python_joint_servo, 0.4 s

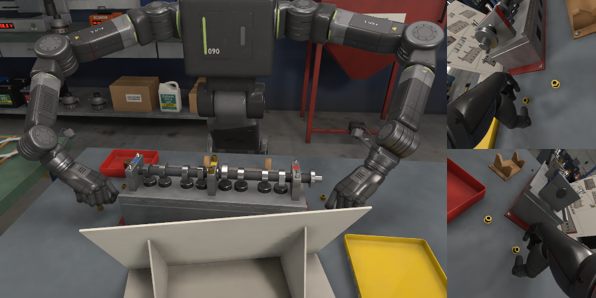R joints 73 55 -101 72 131 -57 -94, 450 -310 20, 0 0 -100, 0 100 0, 23, tips 16 21 106, 17 73 108, 7 43 74, -10 40 66, -22 39 59. L joints 71 70 -104 92 118 -32 -60, 415 339 19, 0 1 -100, -53 85 1, 23, tips 16 -20 106, 17 -74 108, 6 -43 74, -10 -40 66, -21 -39 60. Torso joints 342. Base. Camera 1079 128 582, -86 -13 -50, -13 99 -2
right.servo_j([1.270, 0.966, -1.768, 1.260, 2.285, -0.999, -1.646])
right.gripper.move(0.023)
right.move_thumb(0.016, 0.021, 0.106)
right.move_index(0.017, 0.073, 0.108)
right.move_middle(0.007, 0.043, 0.074)
right.move_ring(-0.010, 0.040, 0.066)
right.move_little(-0.022, 0.039, 0.059)
left.servo_j([1.242, 1.230, -1.809, 1.613, 2.062, -0.559, -1.053])
left.gripper.move(0.023)
left.move_thumb(0.016, -0.020, 0.106)
left.move_index(0.017, -0.074, 0.108)
left.move_middle(0.006, -0.043, 0.074)
left.move_ring(-0.010, -0.040, 0.066)
left.move_little(-0.021, -0.039, 0.060)
torso.move(0.342)
base.move(0.000, 0.000, 0.000)

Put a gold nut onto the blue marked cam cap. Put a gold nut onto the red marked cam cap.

right.move_little(-0.021, 0.040, 0.059)
left.servo_j([1.178, 1.096, -1.662, 1.380, 2.204, -0.990, -1.610])
left.move_thumb(0.017, -0.021, 0.106)
